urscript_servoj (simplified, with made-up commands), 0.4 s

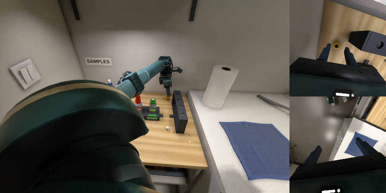R joints 123 33 -95 101 -60 97 -111, 401 -111 1240, 0 0 -100, 0 100 0, 110. L joints 57 50 -33 37 -117 84 -57, 536 573 939, 17 -11 -98, -53 -85 0, 44. Torso joints 477. Base. Head 60 38. Camera 72 75 1418, 40 68 -61, 87 -50 0
right: servoj([2.1469, 0.5766, -1.6579, 1.7638, -1.0526, 1.7009, -1.9388])
right: rq_move(0)
left: servoj([0.9954, 0.8711, -0.5708, 0.6373, -2.0354, 1.4663, -0.9896])
left: rq_move(153)
set_torso([0.477])
set_base([0.000, 0.000, 0.0000])
set_head([1.0465, 0.6584])

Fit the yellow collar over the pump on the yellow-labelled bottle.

left: servoj([1.0087, 0.8134, -0.5874, 0.4864, -2.0408, 1.3797, -1.0730])
